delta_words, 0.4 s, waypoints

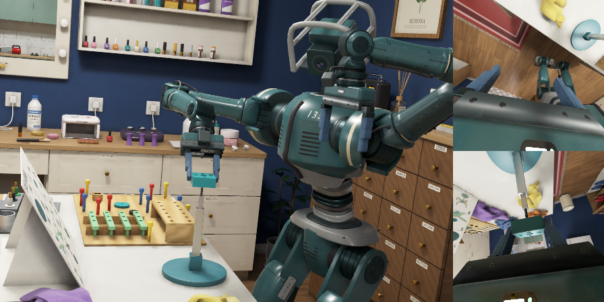R -27 339 1514, 11 69 -72, 99 1 16, 58. L 273 185 1308, 0 100 0, -55 0 83, 110. Base. Camera 603, 2 17 98, 100 -10 0

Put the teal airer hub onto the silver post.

R left 2 down 20 away 8 tipaway 0 close 10 L right 0 B499499500
